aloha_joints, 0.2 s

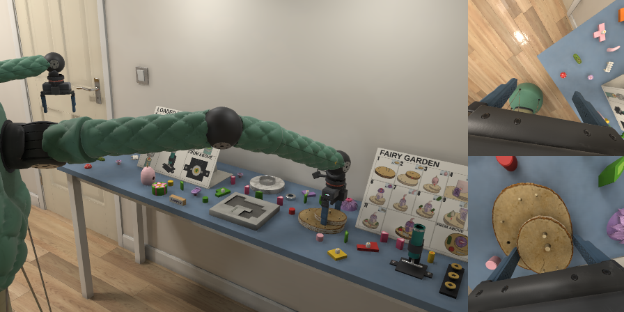R joints 58 113 -100 57 125 -65 -109, 92 -1190 32, 1 1 -100, 69 -72 0, 104. L joints 96 13 -83 89 96 -98 76, 762 -146 272, 0 0 -100, 0 -100 0, 110. Torso joints 578. Base. Camera -1212 -602 795, 92 -16 -36, -16 -99 2
[1.681, 0.233, -1.454, 1.547, 1.673, -1.709, 1.328, 1.00, 1.012, 1.977, -1.745, 1.003, 2.187, -1.137, -1.900, 0.94, 0.578, 0.000, 0.000, 0.000]

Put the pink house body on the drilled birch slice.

[1.681, 0.233, -1.454, 1.547, 1.673, -1.709, 1.328, 1.00, 1.000, 1.992, -1.714, 1.016, 2.174, -1.153, -1.892, 0.94, 0.578, 0.000, 0.000, 0.000]
